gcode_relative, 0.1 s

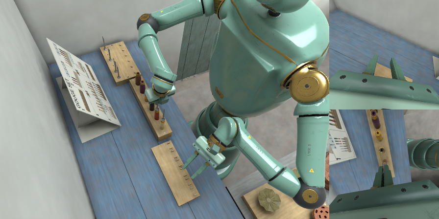R 410 -75 952, -3 -21 -98, -100 0 3, 4. L 438 247 965, 78 19 -60, 25 -97 1, 36. Base. Camera 688 425 1814, -28 -45 -85, -89 45 6

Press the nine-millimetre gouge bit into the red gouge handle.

T1 G91 G1 X-0.6 Y0.0 Z-1.6 A0.0 B0.0 C0.0 S19.6
